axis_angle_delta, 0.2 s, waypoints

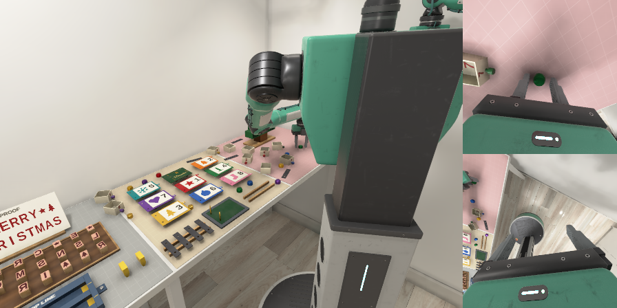R 492 -304 1244, 0 0 -100, 0 -100 0, 110. L 699 98 787, 0 1 -100, 17 -99 -1, 44. Base. Camera -631 201 1366, 88 20 -43, 20 -98 -6

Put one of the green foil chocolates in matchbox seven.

right position: 0.0 0.0 0.0; rotation: -0.90 -0.44 -0.07 0.1
left position: 0.0 0.0 0.1; gripper: 2.4
base: 0.0 0.0 0.0
